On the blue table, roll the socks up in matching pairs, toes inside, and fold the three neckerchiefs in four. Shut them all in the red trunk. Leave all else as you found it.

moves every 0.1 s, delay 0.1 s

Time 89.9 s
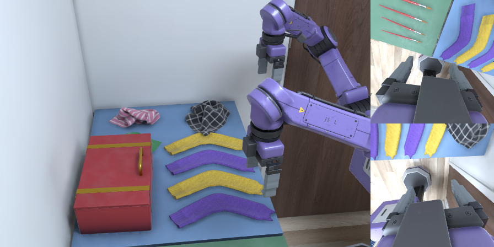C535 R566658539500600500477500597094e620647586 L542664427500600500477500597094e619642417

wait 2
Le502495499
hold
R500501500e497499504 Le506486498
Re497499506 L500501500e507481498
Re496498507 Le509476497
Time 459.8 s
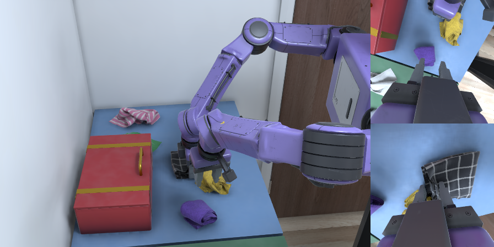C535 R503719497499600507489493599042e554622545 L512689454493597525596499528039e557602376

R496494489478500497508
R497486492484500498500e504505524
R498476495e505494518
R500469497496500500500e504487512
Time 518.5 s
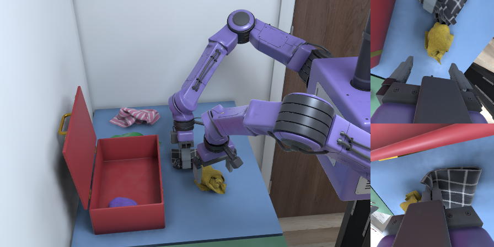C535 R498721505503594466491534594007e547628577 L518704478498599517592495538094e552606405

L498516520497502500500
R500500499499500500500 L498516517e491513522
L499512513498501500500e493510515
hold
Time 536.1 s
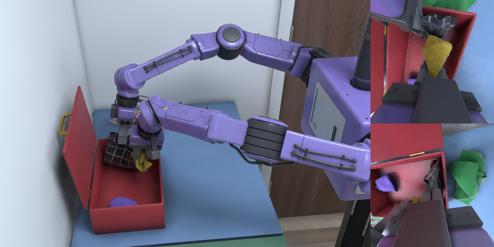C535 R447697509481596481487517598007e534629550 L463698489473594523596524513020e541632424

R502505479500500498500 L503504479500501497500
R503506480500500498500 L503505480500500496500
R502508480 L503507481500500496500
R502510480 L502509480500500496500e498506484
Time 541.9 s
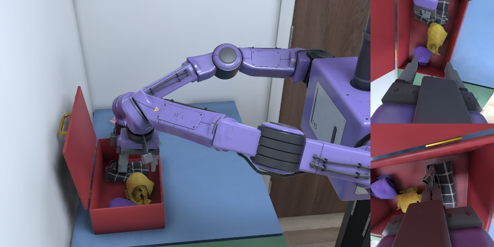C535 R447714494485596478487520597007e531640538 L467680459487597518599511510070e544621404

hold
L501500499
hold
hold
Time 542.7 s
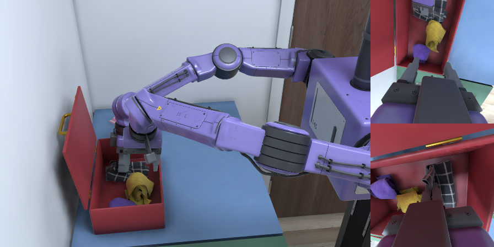C535 R447714494484597480487518598007e531640536 L469678457487598518599511510060e546619400

R499498493509502502500 L522484471500500500497
R499499491511502503500 L521487474e514490469
R499501490512503503500 L518490479500500499496e513493474
R499503488512503504500 L516494482
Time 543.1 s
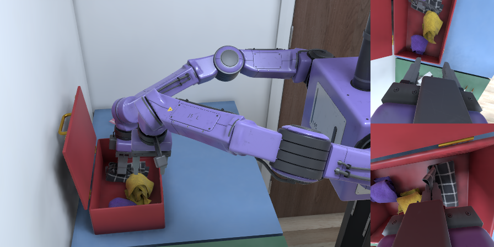C535 R447714492481598491489507599007e531640530 L476674448487597518599511510053e551614389

R499503487513503504500 L515494482500501499497
R500503487513503504500 L515495482
R500502487513502503500 L515495484
R500502491509502502500 L511496489
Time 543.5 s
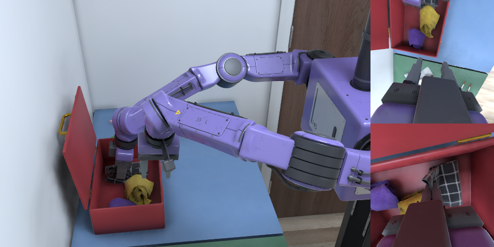C535 R446715488478597506492492599007e532642521 L480672443488598518599511510050e554612383

L506498494
hold
hold
hold
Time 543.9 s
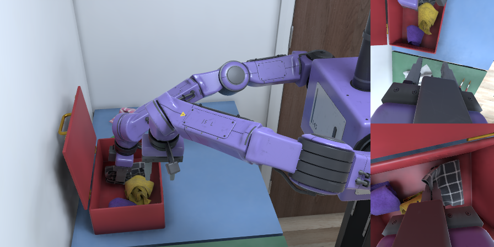C535 R446715486477597510493488599007e533644517 L482672441488598518599510510050e556612381

hold
R502494502505501502500 L510499494500500500497
R503489505511502503500 L519498487500500500495
R505484508515503505500 L526496482
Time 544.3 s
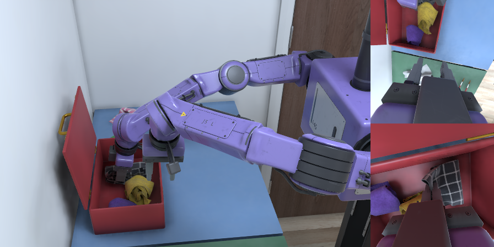C535 R446714487476596514494484599007e533642517 L484672440488598518599510510045e557611379

R506483508516504505500 L529496479
R505486507516505505500 L526497482
R504491504516505504500 L522498487500500500497e516500480
R503495502516505504500 L518499491e513501484
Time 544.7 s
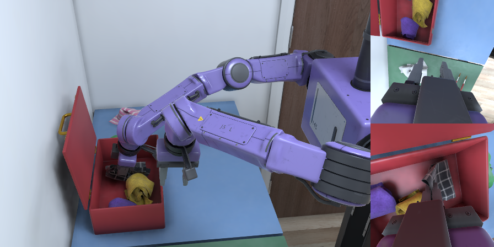C535 R448709489472591532500467594007e534640512 L492670434487597518599511510042e564610371

R502497501516505505500 L516500492e511501486
R502497500 L512500494e508501491
hold
R501499500503501501500 L503500499
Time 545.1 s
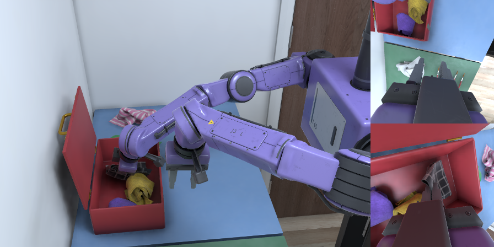C535 R449708489470584545505455589007e537646506 L496671432487597518599511510042e567610368

R501499501505501501500 L505500498499500500497
R502498501509502503500e509530482 L509500495
R503498500509502503500 L510500494500500500500
hold
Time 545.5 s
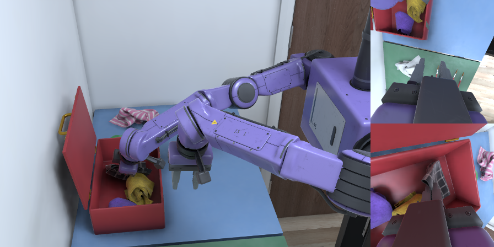C535 R449708489469580551508449586007e539652502 L498671431487598518599511510039e569610366

hold
Re502505497
hold
hold
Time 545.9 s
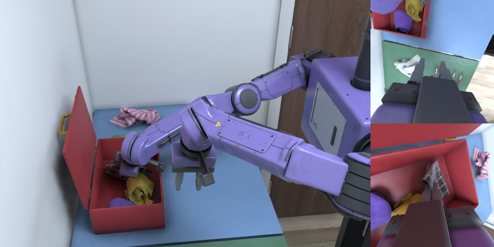C535 R449708489469579553509447584007e540654501 L499671430488598518599511510039e569610365

hold
hold
hold
hold
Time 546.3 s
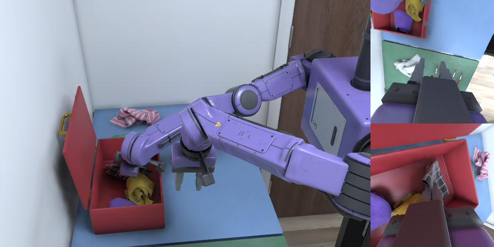C535 R450708489468579553509447584007e540654501 L499671430488598518599511510039e569610366

hold
R499503498497499500500e496496504
R498507495494498499500e494487510
R498509494491498499500
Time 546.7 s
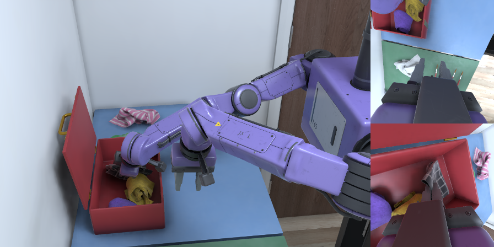C535 R449709489468580551508449585007e539653502 L499670430488598518599511510039e569610366

R498510493491497499500
R499507495493498499500
hold
hold
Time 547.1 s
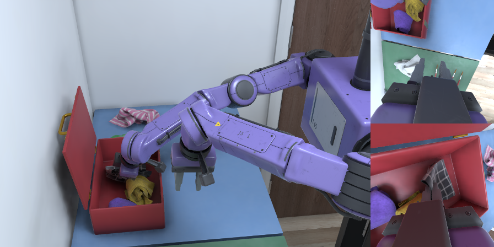C535 R449711487468584544505455589007e537649505 L499671430488598518599511510039e569610366

R500500500499500500500
hold
hold
hold
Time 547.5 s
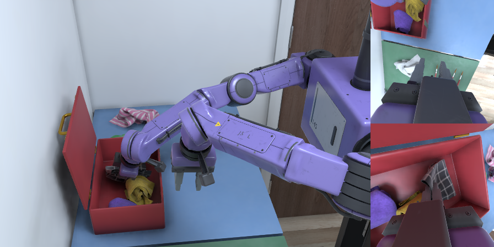C535 R449711487468584543505456590007e537648506 L499671430488598518599511510039e569610366

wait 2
R500500499
R500500499500500500507
R501500498
R501499497499500500514
R502493492497499500500
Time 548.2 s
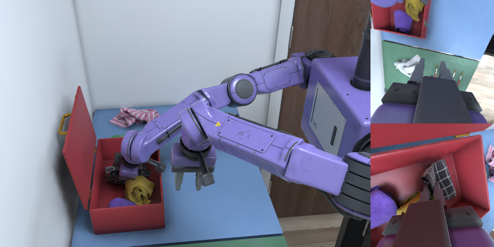C535 R449711486468584543505456590026e537648505 L499671430488598518599511510039e569610366

R503487487493498499500
R505481482491497499500
R506477481490497499500
R509471486488496499500
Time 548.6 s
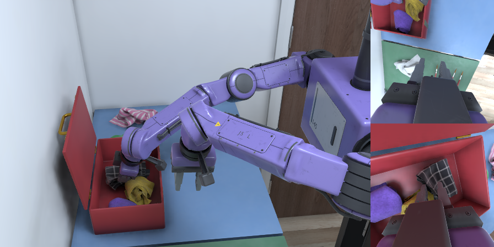C535 R450708483468587538503461592028e536643507 L499671430488598518599511510039e569610366

R511463493487496499503
R513457499485495498500
R515455501486495498500
R512466501489496498500
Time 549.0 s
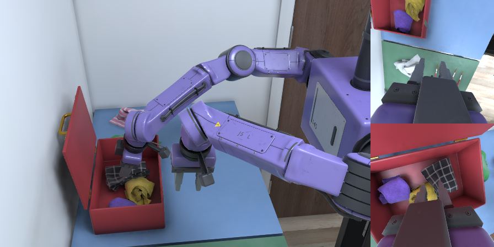C535 R453696480467592522498476597031e536624519 L499671430488598518599511510039e569610366

hold
hold
hold
hold
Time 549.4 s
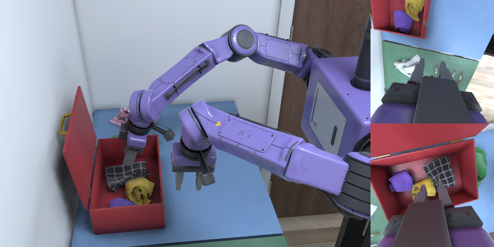C535 R455690480468594515495483598031e537619523 L499671430488598518599511510039e569610366

hold
hold
hold
R502508509498500497491e497504512
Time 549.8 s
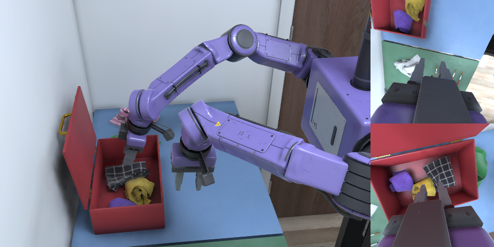C535 R455690480468594515495483598031e537619523 L499671430488598518599511510039e569610366

R504516519496499494482
R506523528494499491500
R507526531494499490494
R508527531494498490500
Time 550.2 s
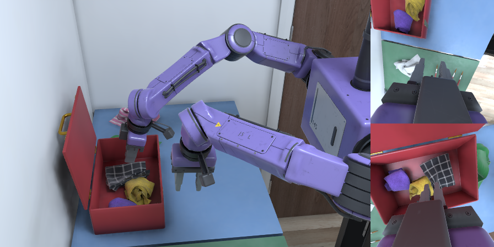C535 R456694486474596510493487599004e535621530 L499671430488598518599511510039e569610366

R508527529494498490500
R507527525495498491500
R506529520495499492500
R506530516495500493500
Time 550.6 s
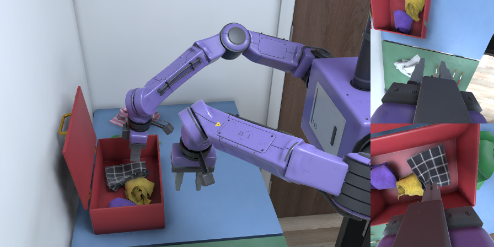C535 R459703494484599504490494599003e534625538 L499671430488598518599511510039e569610366

R505531513496500493500e495521511
R504531505e495521504 L500500500
R503530497e496520498
R503522488
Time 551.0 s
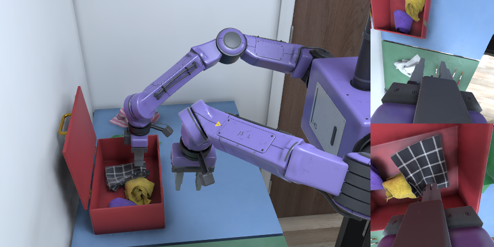C535 R460713498491600500490499600003e532631540 L499671430488598518599511510039e569610366

R502512482
R502504478
R503502477
R502501479
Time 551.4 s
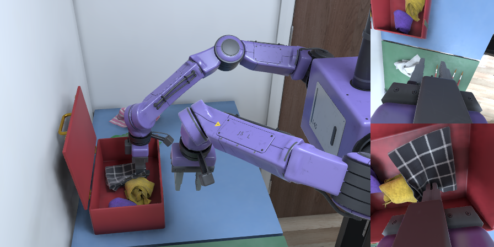C535 R461717493491600500490499600003e532634536 L499671430488598518599511510039e569610366

R502501480
R502500482
R502500483
R502500483
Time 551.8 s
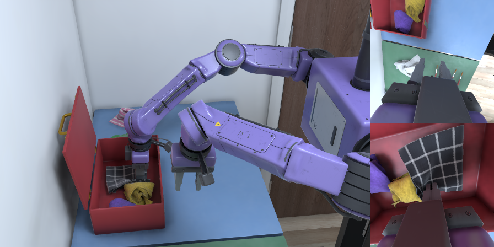C535 R462717487491600500490499600003e532634532 L499671430488598518599511510039e569610366

R502500484
hold
R501500494
R500500498
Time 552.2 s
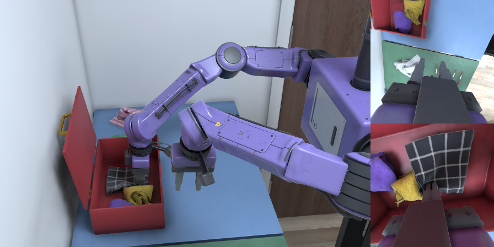C535 R462717482491600500490499600003e532635528 L499671430488598518599511510039e569610366

hold
hold
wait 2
R500487504
R499474508500500500509
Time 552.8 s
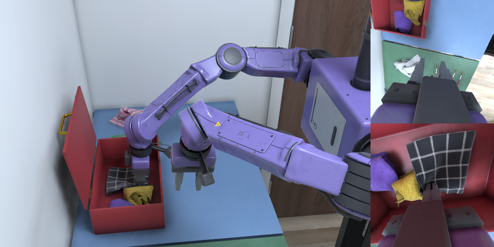C535 R462717481491600500490499600003e532635528 L499671430488598518599511510039e569610366

R500461511499500502500e504474519
R501455512499500503507e505471521
R503453511499500504500
R503453512500500504506
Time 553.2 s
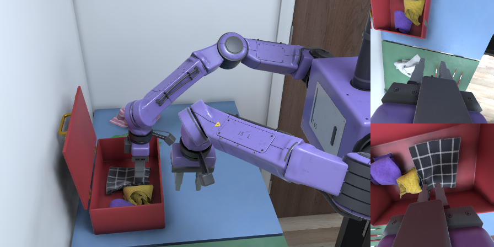C535 R462706485489599499490500600019e533629532 L499671430488598518599511510039e569610366

R503458515500500505500
R503463519500500505506
R504467522499500506500
R504469523499500505500
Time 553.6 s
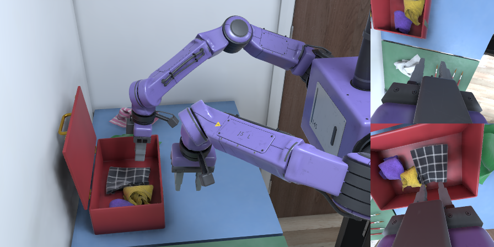C535 R463691490483598499490499600031e537617541 L499671430488598518599511510039e569610366

R503478517500500504500e510486521
R502487510500500502500e505494512
hold
R500499500
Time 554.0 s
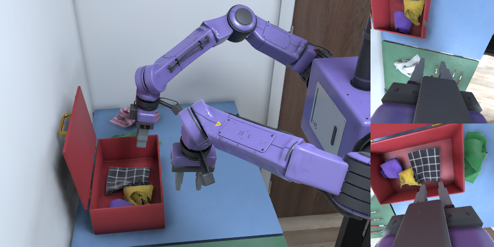C535 R464686495479598498490500600031e540613546 L499671430488598518599511510039e569610366

hold
hold
R501501514500493499500
R502501527501486498500
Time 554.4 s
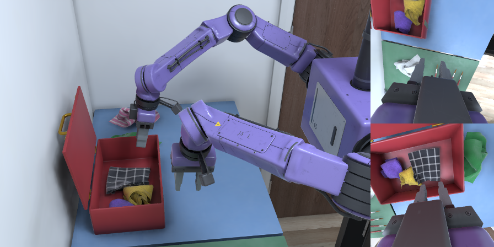C535 R464686495479598498489500599031e540613547 L499671430488598518599511510039e569610366

R503502539501481497500
R504502543501479497500
R504502544501478497500
R504502544501478497500e507512535
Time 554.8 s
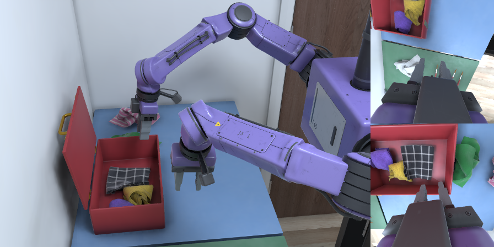C535 R465686508483598495468499595031e542615558 L499671430488598518599511510039e569610366

R504502543501478497500e508513533
R504503543501478497500e508514531
R504509541502478497500e506514525
R504515538503477496500e504516520
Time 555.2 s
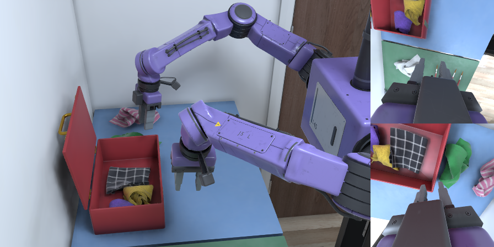C535 R466687521488599492445500584031e544619568 L499671430488598518599511510039e569610366

R505521536504477496500
R504523535504477496500
R505523535504477496500
R505524533504477496500
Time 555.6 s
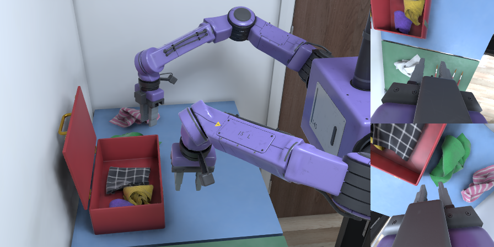C535 R467694533494600494426499567031e545624573 L499671430488598518599511510039e569610366

R506530525504479497500
R506538515504482497500
R506544507504484498500e494519500
R505544503504485498500e493520498
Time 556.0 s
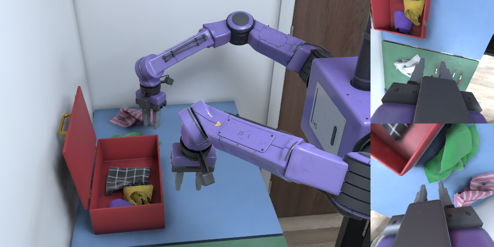C535 R469705539498600497413500550031e544629574 L499671430488598518599511510039e569610366

R504532502503489498500
hold
hold
hold
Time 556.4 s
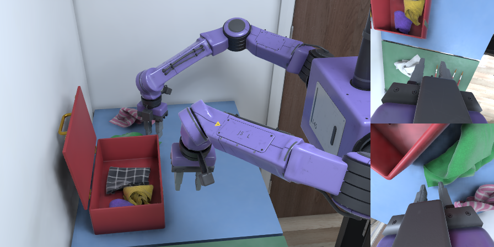C535 R470713540500600500409500541031e543633574 L499671430488598518599511510039e569610366

hold
R500505500
R499509501
R499513502
R499514502500501501500
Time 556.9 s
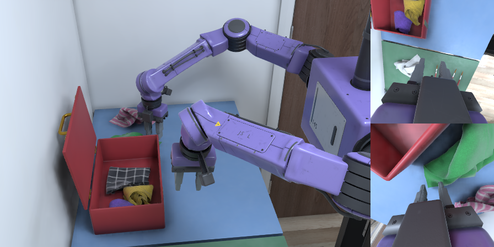C535 R470714540500600500409500541031e543633574 L499671430488598518599511510039e569610366

R499514502
R499514502
R499514502500501500500
R499513502
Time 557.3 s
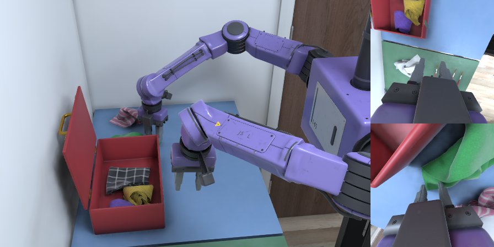C535 R470719541499600500409499542031e542636573 L499671430488598518599511510039e569610366

R500510501
hold
hold
R500500500
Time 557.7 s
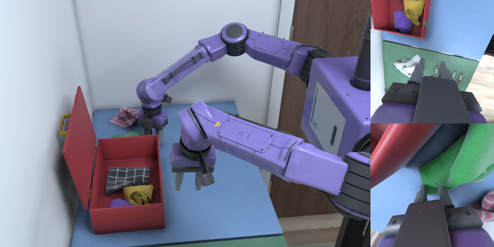C535 R470722541500600500409500542031e541637573 L499671430488598518599511510039e569610366

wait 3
R500500500
R500501500
R500502500
R500503500
R500504500500500500492
R499503501
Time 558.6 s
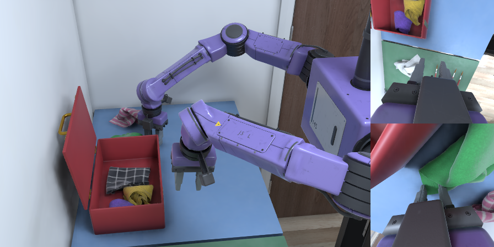C535 R469723541499600500409500542025e541637572 L499670430488598518599511510039e569610366

R498503501500500500493
R498503502
R498503502500500500495
R498503502
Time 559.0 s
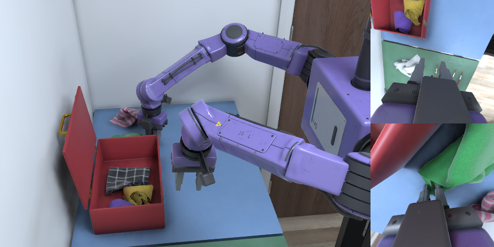C535 R469723541499600500409499542013e541637572 L499671430488598518599511510039e569610366

R498503502500500500495
hold
R498503501
R499503501
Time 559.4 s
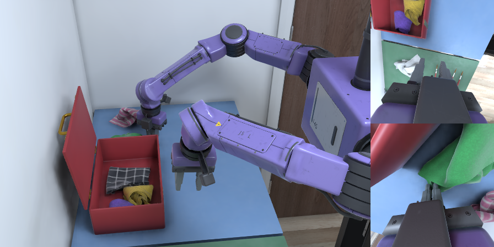C535 R468723541499600500409499542007e541637572 L499671430487598518599511510039e569610366

hold
hold
R500503501500501500495
hold
hold
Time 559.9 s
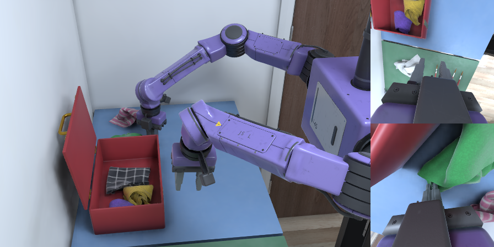C535 R468723542499600500409499542002e541637572 L499671430488598518599511510039e569610366

hold
R503491502500500499500 L503501502498500500500
R507479503 L506502503497499499500
R509468504 L510503504496499499500
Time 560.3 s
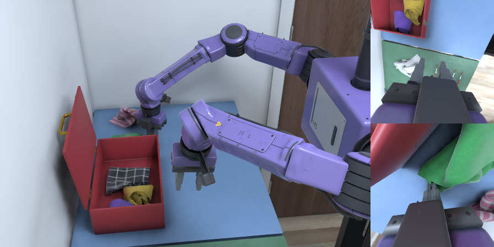C535 R469721542500600500410500543002e542636573 L500671431488598517599511510039e569610366

R511462503 L512503505496499499500
R514460503501499500500e515482515 L512504507500500499500
R517459501501497501500 L511505509504500498500
R519458501501496502500 L510506510508501497500
